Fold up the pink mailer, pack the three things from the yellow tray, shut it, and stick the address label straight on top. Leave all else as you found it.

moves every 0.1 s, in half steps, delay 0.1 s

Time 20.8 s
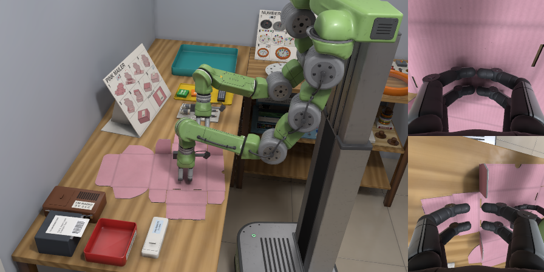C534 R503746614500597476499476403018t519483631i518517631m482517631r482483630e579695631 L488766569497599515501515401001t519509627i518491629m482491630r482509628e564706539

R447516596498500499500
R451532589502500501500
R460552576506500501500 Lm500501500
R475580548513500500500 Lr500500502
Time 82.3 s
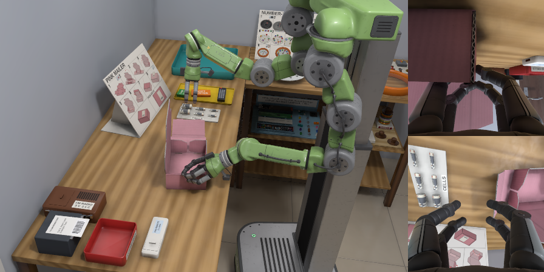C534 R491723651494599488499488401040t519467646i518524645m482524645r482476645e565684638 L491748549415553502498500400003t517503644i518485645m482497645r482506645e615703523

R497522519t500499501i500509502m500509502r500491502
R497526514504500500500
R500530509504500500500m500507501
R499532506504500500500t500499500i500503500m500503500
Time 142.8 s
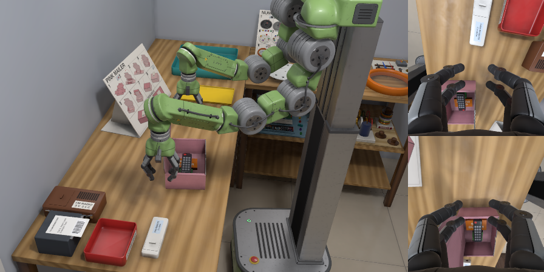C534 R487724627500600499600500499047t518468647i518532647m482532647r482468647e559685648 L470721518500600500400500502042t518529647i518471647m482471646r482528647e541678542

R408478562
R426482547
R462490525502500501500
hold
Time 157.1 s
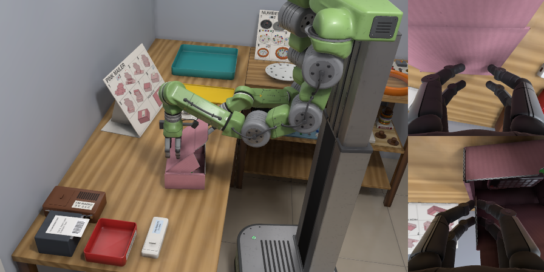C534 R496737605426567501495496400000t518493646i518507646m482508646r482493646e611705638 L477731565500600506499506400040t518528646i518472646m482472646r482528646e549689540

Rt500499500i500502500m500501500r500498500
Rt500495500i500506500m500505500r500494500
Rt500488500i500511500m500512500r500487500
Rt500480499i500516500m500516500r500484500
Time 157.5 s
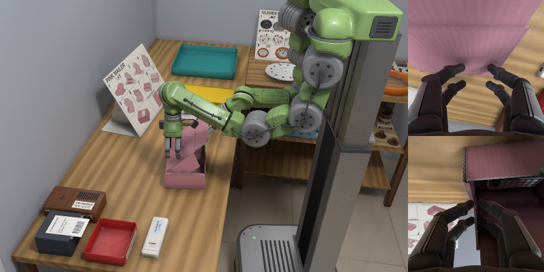C534 R496737605426567501495496400005t518489647i518510646m482510646r482490646e611705638 L477731565500600506499506400040t519528647i518472646m482472646r482528646e549688540

Rt500483499i500514500m500514500r500486500
Rt500492500m500509500
Rt500500501
Ri500502500 Lt500500499
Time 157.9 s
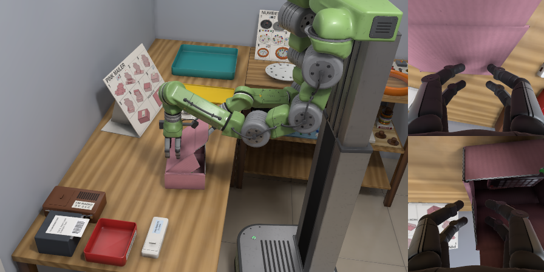C534 R496737605426567501495496400040t518470646i518526646m482526646r482474646e611705638 L477731565500600506499506400040t519528647i518472646m482472646r482528646e549688540

hold
hold
hold
R507496499
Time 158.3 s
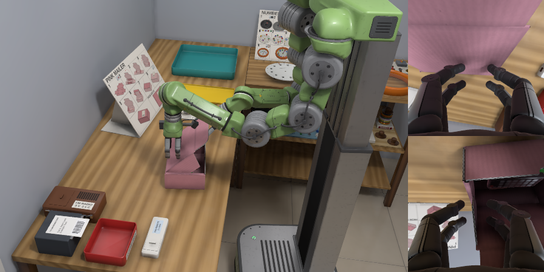C534 R496737605426567501495496400039t518472647i518528646m482528646r482473646e611705638 L477732565500600506499506400040t519528646i518472646m482472646r482528646e549689540

R531476501
R555454507501498498500 Lt500500501
R550450533502496492500
R531462562502494483500
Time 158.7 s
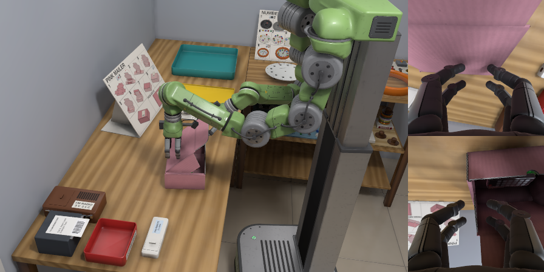C534 R503731605426568500496497400039t518472647i518528646m482528646r482473646e615703641 L477732565500600506499506400040t519528646i518472646m482472646r482528646e549689540

R511472583500492478500e518492435 Le500504500
R503478585501492473500 L503504499
R512486558501496469500 L510514498
R530496525501498464500 L519524499
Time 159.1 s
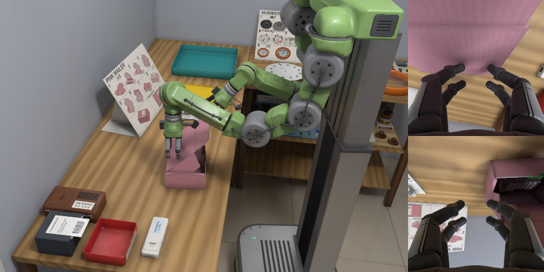C534 R506726622438579497501497400039t518472647i518528646m482528646r482473646e618702631 L477732565500600506499506400040t518528647i518472646m482472646r482528646e549689540

R541500499502500462500 L523532499
R542502484502500462500 L525538500t500501500
R533504450502502467500 L521538500
R526510416502502471500 L513536500
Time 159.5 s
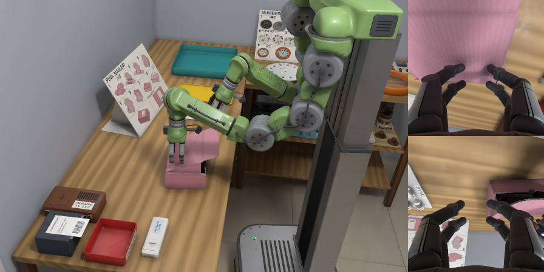C534 R514727621460592497501496400039t518472647i518528646m482528646r482473646e609704629 L481738565500600506499506400039t518527646i518472646m482472646r482528646e553692539

R521512396504500475500 L507530499
R519514390503500477500 L505524498
R518514389502500479500
R519516392501500480500 Lt500502501
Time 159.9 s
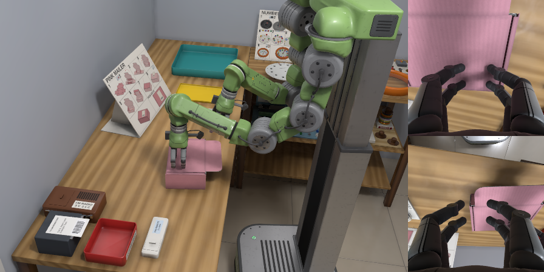C534 R519730601476597499499499400039t518472647i518528646m482528646r482473646e597705630 L482743565500600506499506400039t518527646i518472646m482472646r482528646e555694539

R520522402502500483500 Lt500502501
R519534417502500483500
R515550449500500487500
R513560480498500490500
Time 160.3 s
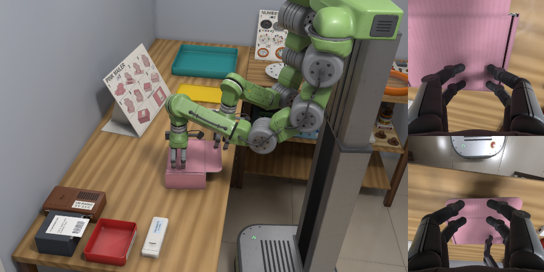C534 R522734584486599501499501400039t518472647i518528646m482528646r482473646e586704625 L482743565500600506499506400039t518527646i518472646m482472646r482528646e555694539

R508558497 Lt500503501
R500550500
R489542499
R486542501r500500501
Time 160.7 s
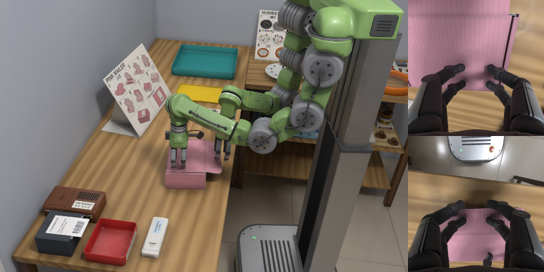C534 R523745581491600500499500400039t518472647i518528646m482527646r482472646e587706625 L482743565500600506499506400039t518527646i518472646m482472646r482528646e555694539

R497544501501500498500r500500501
R515548501500500496500m500501501 Lt501503501
R517552502501500494500m500502501r500499501
R510550503501500494500r500498501 L498504499503500499500
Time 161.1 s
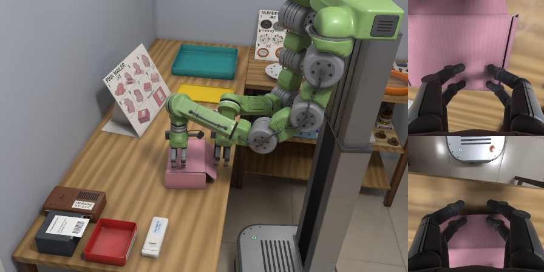C534 R523754581492600500499500400039t518472647i518528646m482527646r482473646e588707626 L482743565500600506499506400039t519527646i518472646m482472646r482528646e555694539

R504536502m500503502 L477490501507500499500
L448474504511500501500
L417474508515500501500
L407490510517500502500t499498499
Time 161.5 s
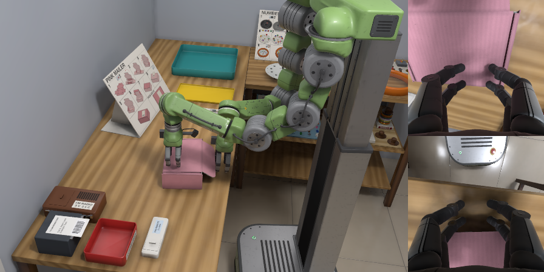C534 R524760581494600500499500400039t518472647i518528646m482530647r482472647e589707627 L475740566500599511499511401042t519530647i518472646m482472646r482528646e550692539

Rm500499500 L424518507515498501500
Rm500498499 L452540506512500502500
L486560506
R500496500 L513576505
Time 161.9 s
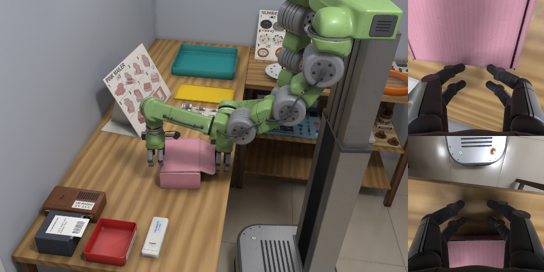C534 R524760581494600500499500400039t518472647i518528646m482529647r482472647e589707627 L461743568501598519500519402039t519527646i518472646m482472646r482528646e536685539

R493484501500500504500 L524580506t499503503
R481468501498500508500 L521574511t499507506
R493512505500500496500 L490506506499500497500t499513509i500498500m500498500r500502500 B500500500
R497528505500500491500 Lt499516510
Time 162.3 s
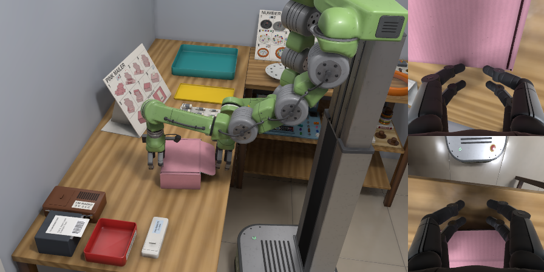C534 R524756580490600500499500400039t518472647i518528646m482528647r482472647e589707627 L461745566499598518499518402031t519519639i518472646m482472646r482528646e535685540

L488510505t499518508
Lt500507502
R510496498 Lt500499499
Lt501495498
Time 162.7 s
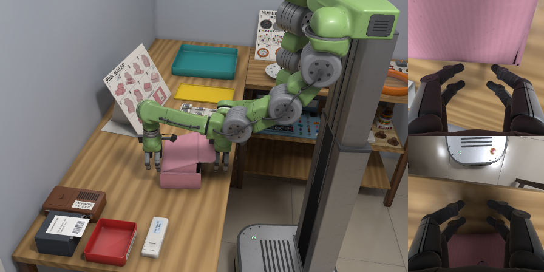C534 R523760581495600500499500400039t518472647i518528646m482528647r482472647e588707626 L459746567502599517499517401050t518536649i518470646m482471646r482530646e534684540

Re496514498 L501494498503500504500t501493498i500501500m500501500r500499500e499514497
L489494499507498504500t500491498i500507499m500507499r500493499
L489480499509498505500t500489497i500512497m500512497r500488497
L506444494503500504500t500500499i500500501m500500501r500500501
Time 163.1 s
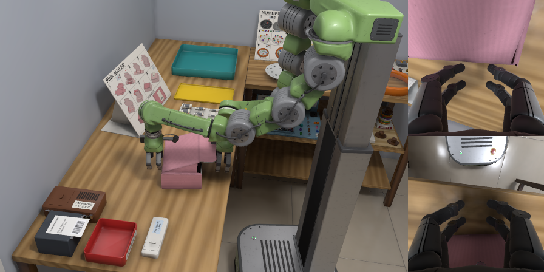C534 R524760581494600500499500400039t518472647i518528646m482528647r482472647e589709626 L459745566499598521500521402037t518526646i518474646m482474646r482526646e535687539

L538434493493500501500t500503501i500496501m500496501r500504501
L573448495484500501500
L590482498480500499500
L577516500483500498500
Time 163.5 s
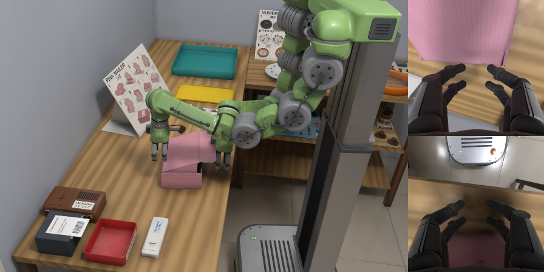C534 R524760581495600500499500400039t518472647i518528646m482528647r482472647e588709626 L465734565497599517499517401039t518527647i518473646m482473647r482527646e541689539

R506492501 L549530501489500499500
R521478502 L522524500
R532454503501500503500 L507512499
R529428502500500504500 L507514499t500501500
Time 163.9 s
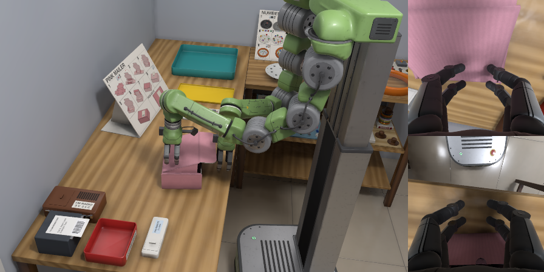C534 R526758581494600500499500400040t518472647i518528646m482528647r482472647e589709627 L476738565497600509499509400039t518527647i518472646m482472647r482528646e550694539

R512412499500500504500 L511522501
R491412500500500504500 L509526500
R467428498500500504500 L506524501
R442456499e458478469 L504520500t500502500e504508500
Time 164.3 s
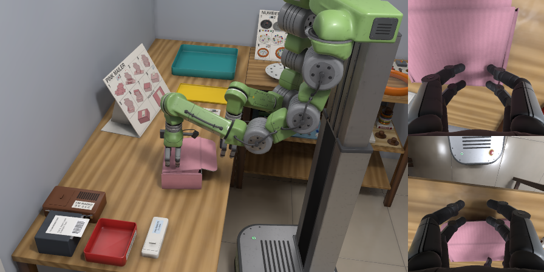C534 R527740581490600500499500400040t518472647i518528646m482528647r482472647e589707627 L477742565497600508499508400039t518527646i518472646m482472647r482528646e551695539

R439488500e462482473 L504514500
R465522502 L504510500
R491544500501500498500 Lt500502501
R503550499
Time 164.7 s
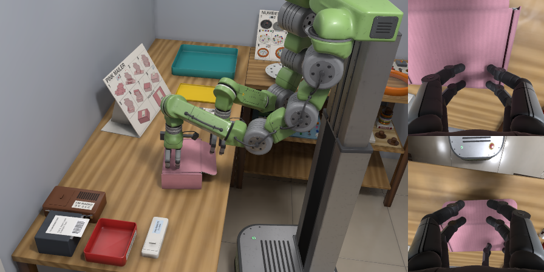C534 R518740581490600500499500400039t518472647i518528646m482528647r482472647e583705622 L477743565497600508499508400039t518527645i518472646m482472647r482528646e551695539

R501540498 Lt500503502
R500522500
hold
hold
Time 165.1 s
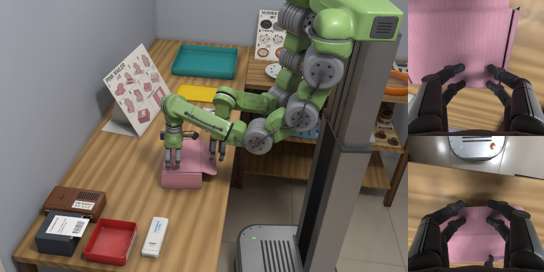C534 R518746581491600500499500400040t518472647i518528646m482528647r482472647e584706623 L477743565497600508499508400039t518527646i518472646m482472647r482528646e551695539

hold
R498508504500498500500 Lt501504502
R495516504 L500506500
R498514504500498500500 L484492501505498498500
L461478502510496498500t500504501
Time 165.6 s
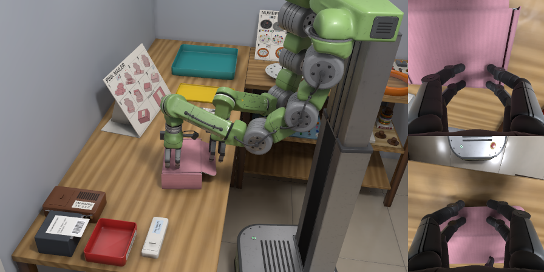C534 R518748582491600500500500400040t518472647i518528646m482528647r482472647e584707623 L477743565498600508499508400039t519527647i518472646m482472647r482528646e551695539

L432476505515498501500t499501500
R500502500500500500500r500501500 L416488505517500502500t499498499
Rr500501500 L417506508515500501500
L428520507512498502500t500498499
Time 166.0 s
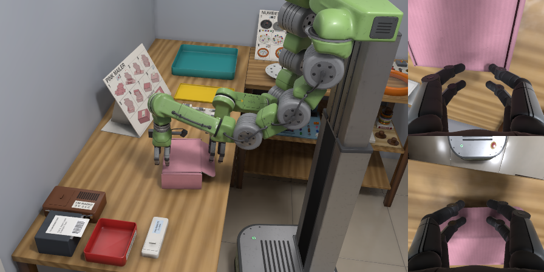C534 R517749582491600500501500400040t518472647i518528646m482528646r482472647e585707624 L467740566498599515501515401043t519531648i518472646m482472647r482528646e540689539

L460542506508500502500
L494558503
L519556503501500503500
R502502501r500500499 L525540504
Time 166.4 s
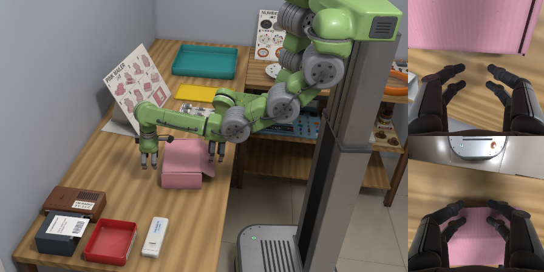C534 R517749582491600500501500400040t518472647i518528646m482528646r482472647e585707624 L455746567499598522501522402040t519528647i518472646m482472647r482528646e532684539

R500512500r500500499 L521522502
R497524501r500499500
R504536502502500496500r500500501
R511540501500500496500 L500500500
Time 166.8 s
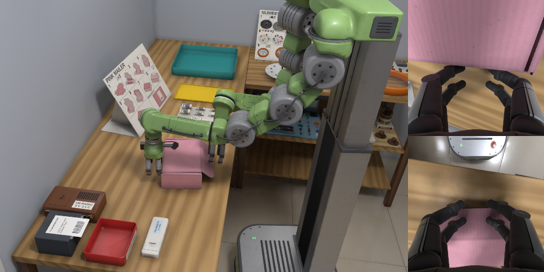C534 R517750582490600500501500400039t518472647i518528646m482527646r482472646e585707624 L459753568498598522501522402040t519528647i518472646m482472647r482528646e536688539

R511544501500500496500m500501501r500499501
R504542502500500496500
R499526502m500502501
R500510500
